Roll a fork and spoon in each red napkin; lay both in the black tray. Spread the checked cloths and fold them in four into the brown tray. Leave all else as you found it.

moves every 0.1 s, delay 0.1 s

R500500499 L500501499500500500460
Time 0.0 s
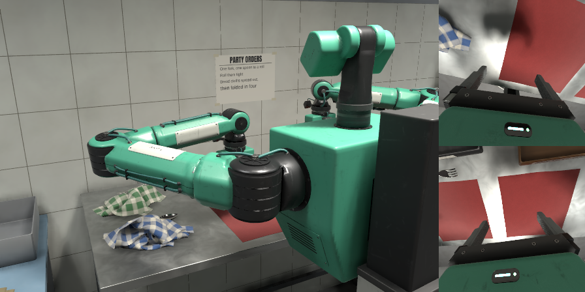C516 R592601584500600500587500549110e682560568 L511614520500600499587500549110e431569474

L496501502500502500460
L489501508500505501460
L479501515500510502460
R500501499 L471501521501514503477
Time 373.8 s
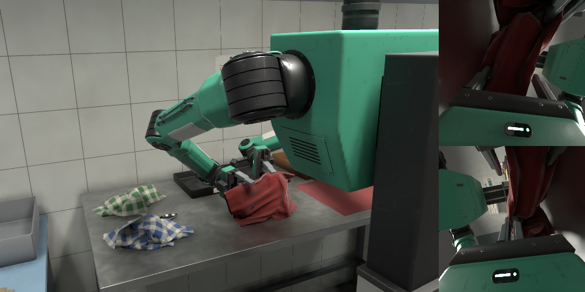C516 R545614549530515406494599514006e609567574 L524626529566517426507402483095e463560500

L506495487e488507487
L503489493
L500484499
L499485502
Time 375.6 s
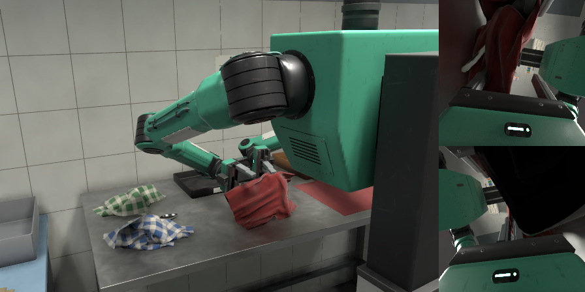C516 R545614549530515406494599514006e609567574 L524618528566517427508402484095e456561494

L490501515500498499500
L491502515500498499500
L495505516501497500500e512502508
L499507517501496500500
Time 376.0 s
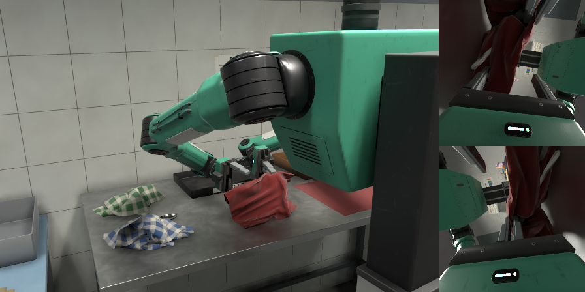C516 R545614549530515406494599514006e609567574 L520618534568516429507401484095e459563496

L503508515501496499500
L507510511500496499500e514515503
L512511508500497500500e514516502
L514511505500497500500
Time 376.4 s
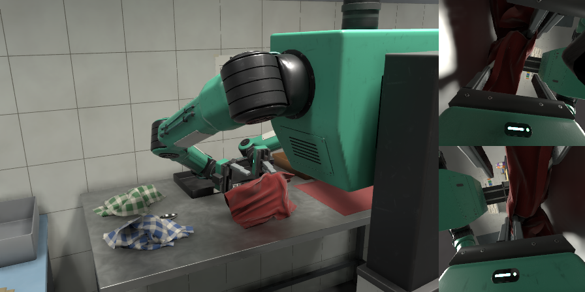C516 R545614549530515406494599514006e609567574 L521622541573516433507402484095e465566498

L516509499
L516507494
L515504490
L515502487
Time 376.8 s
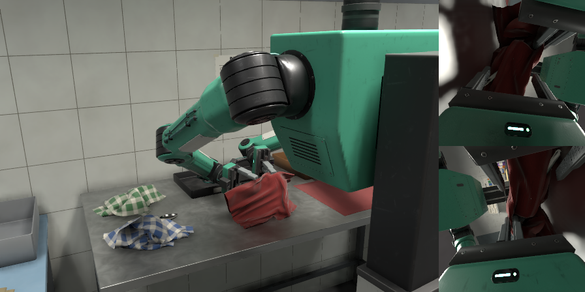C516 R545614549530515406494599514006e609567574 L528625541574516435507402484095e468570498

L515501486
L515501486e494508490
L514501487
L513500487
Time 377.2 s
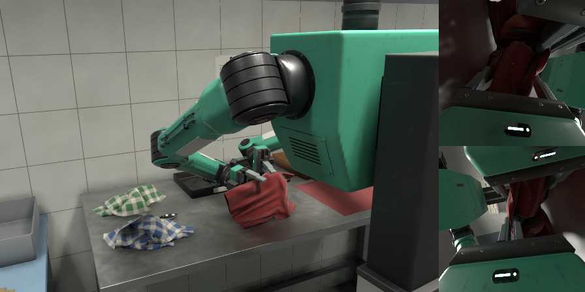C516 R545614549530515406494599514006e609567574 L534626536574516435507402484095e465572495

L508495489
L500490492500501500500
L493486494500503500500
L491485495500503500500
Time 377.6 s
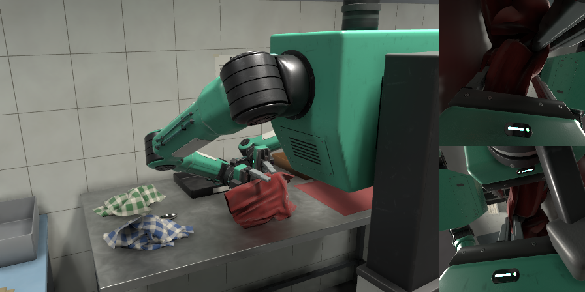C516 R545614548530515406494599514006e609567574 L537623531573516434507402484095e462573492

L492488496500502501500
L494492497500502501500
L497496498
hold
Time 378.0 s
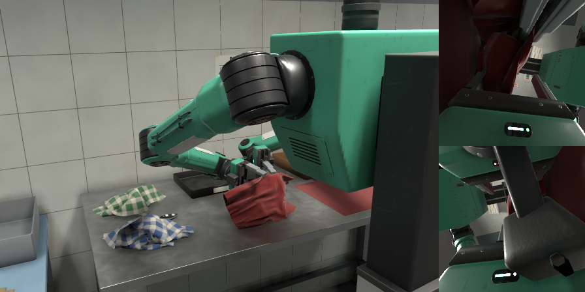C516 R545614548530515406494599514006e609567574 L534618530571517432508402484095e459569491

hold
hold
hold
L499500499500500500495
L498499499
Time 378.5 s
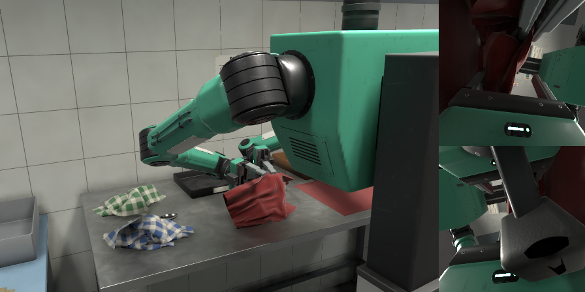C516 R545614548530515406494599514006e609567574 L534618530571517431508402484095e459569491

L497498499500500500495
L497499499
L498499499500500500495
L498499499
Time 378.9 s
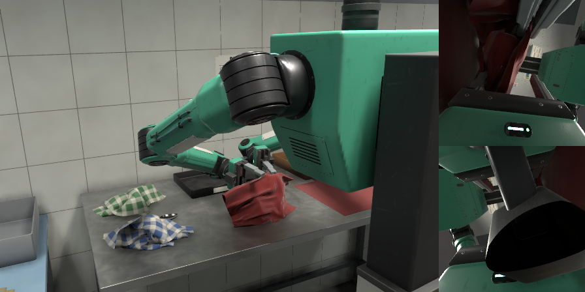C516 R545614548530515406494599514006e609567574 L532617530571516431507402484081e458569491

L499499499500500500495
hold
L500501499501500500495
hold
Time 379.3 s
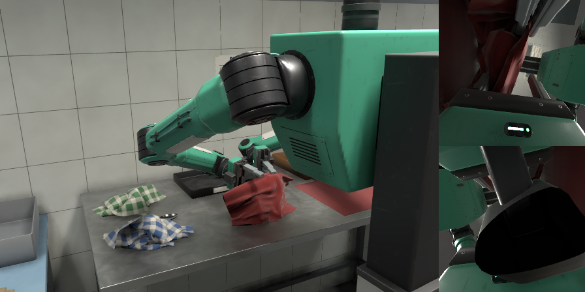C516 R545614549530515406494599514006e609567574 L532617530571516431507402484071e458569491

L500501499500500500495
hold
L501500499500500500495
hold
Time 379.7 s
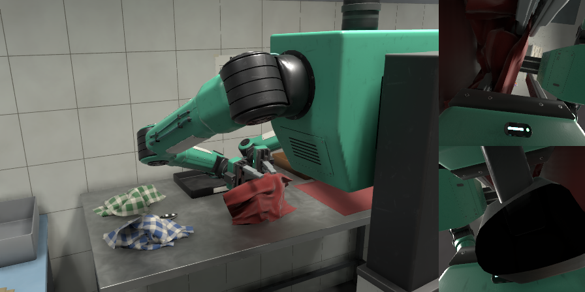C516 R545614549530515406494599514006e609567574 L532617530571517431507402484061e457569491

L501500499500500500495
L500501499
L500501499500500500495e501497503
hold
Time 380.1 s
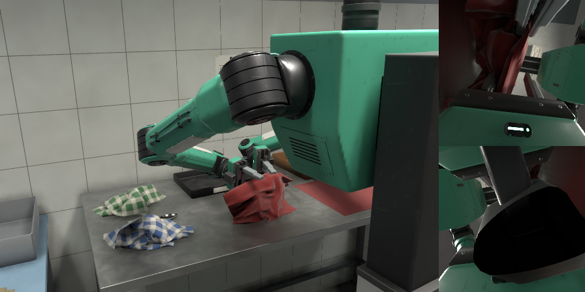C516 R545614549530515406494599514006e609567574 L532617530571516431507402484051e458569491

L501500499500500500495
hold
L500500499500500500495
hold
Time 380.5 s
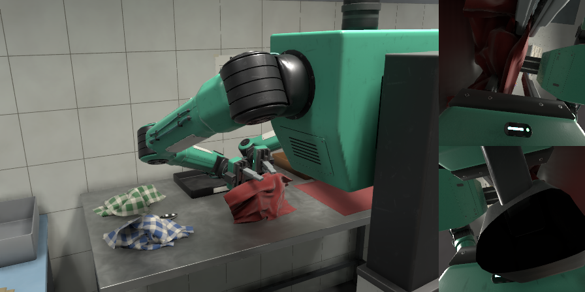C516 R545614549530515406494599514006e609567574 L532617530571516431507402484046e458568491

L500501499500500500495
hold
L501501499500500500495
hold
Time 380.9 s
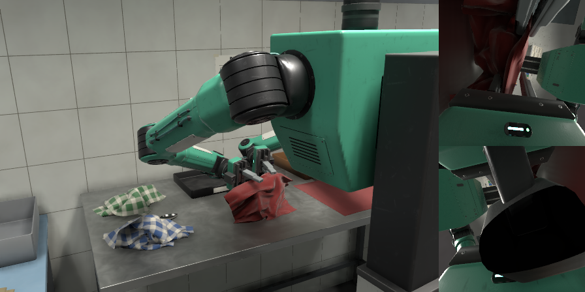C516 R545614548530515406494599514006e609567574 L532617530571516431507402484031e458568491

L500500499501500500495
L500500499
L500500499500500500495
hold
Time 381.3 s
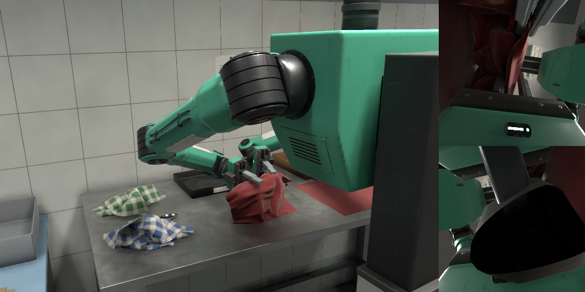C516 R545614549530515406494599514006e609567574 L532617530571517431507402483027e457568491

L501501499500500500495
hold
L501500499500500501495
hold
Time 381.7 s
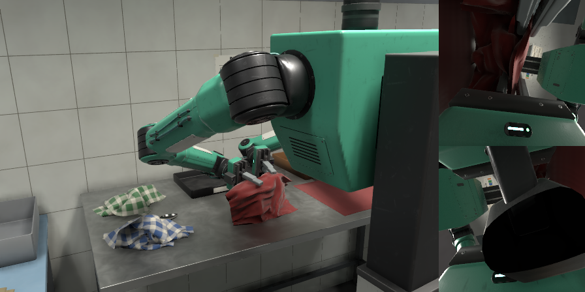C516 R545613548530515406493599514006e609567574 L532617530571516431507402484017e458568491

L500500499500500500497
L500500499
L501500499500500500497
hold
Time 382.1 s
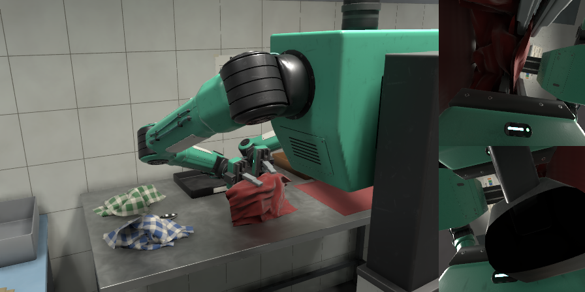C516 R545613548530515406493599513006e609567574 L532617530571516431507402484006e458568491

L501500499501500500497
hold
R500502499
L500499499500500499505
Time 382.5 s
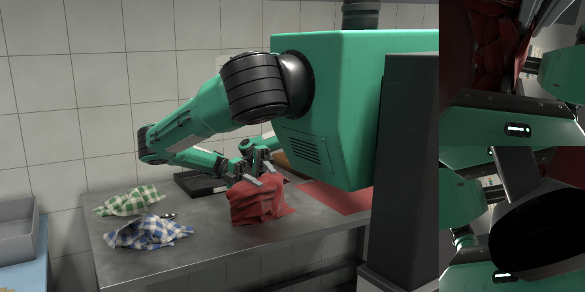C516 R545613548530515406493599513006e609567574 L532617530571517432508402484005e458568491

hold
hold
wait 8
L501499499501500500492
hold
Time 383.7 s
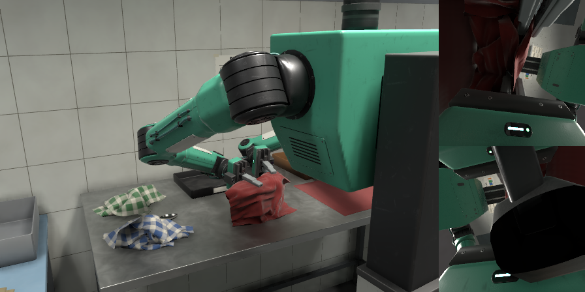C516 R545613548530515406493599513006e609567574 L532617530571516431508401485006e458568491

hold
hold
hold
hold
